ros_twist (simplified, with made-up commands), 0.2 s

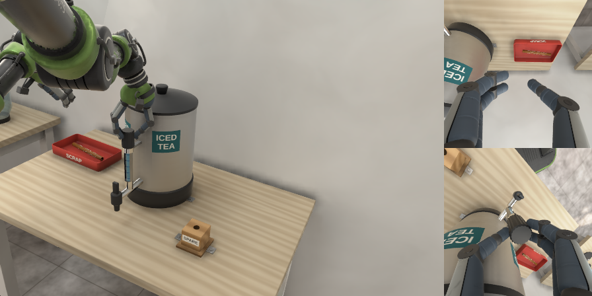R 484 297 274, -20 8 -98, -92 33 22, 24, tips 0 -20 144, 12 22 146, -12 20 146. L 390 543 308, 50 21 -84, -33 94 4, 31, tips 0 25 145, 12 -24 146, -12 -24 147. Base. Camera 60 -545 724, 60 65 -46, 76 -64 10

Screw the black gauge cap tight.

right_twist: {linear: {x: -0.003, y: -0.001, z: -0.004}, angular: {x: 0.07, y: 0.11, z: -1.80}}
right_gripper: {position: 0.009}
right_thumb: {thumb_x: 0.000, thumb_y: -0.001, thumb_z: 0.000}
right_index: {index_x: 0.000, index_y: -0.002, index_z: -0.003}
right_middle: {middle_x: 0.000, middle_y: -0.004, middle_z: -0.002}
left_twist: {linear: {x: 0.000, y: 0.000, z: 0.000}, angular: {x: 0.00, y: 0.00, z: 0.00}}
left_gripper: {position: 0.031}
left_thumb: {thumb_x: 0.000, thumb_y: 0.000, thumb_z: 0.000}
left_index: {index_x: 0.000, index_y: 0.000, index_z: 0.000}
left_middle: {middle_x: 0.000, middle_y: 0.000, middle_z: 0.000}
cmd_vel: {linear: {x: 0.000, y: 0.000}, angular: {z: 0.00}}
